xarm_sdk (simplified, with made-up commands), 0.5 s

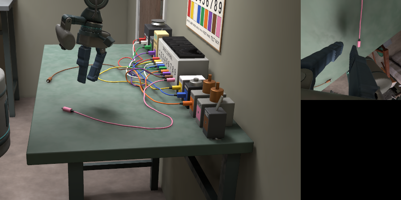R 373 -239 96, -20 -6 -98, -93 -29 21, 22. Base. Camera 4 -1450 520, 41 84 -36, 90 -43 4
arm.set_servo_cartesian([372.5, -239.1, 95.8, 168.1, 0.1, -72.6])
arm.set_gripper_position(212)
base.move(0.0, 0.0, 0.0)

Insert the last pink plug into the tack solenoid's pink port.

arm.set_servo_cartesian([330.7, -249.3, 97.0, 166.3, 0.1, -54.6])
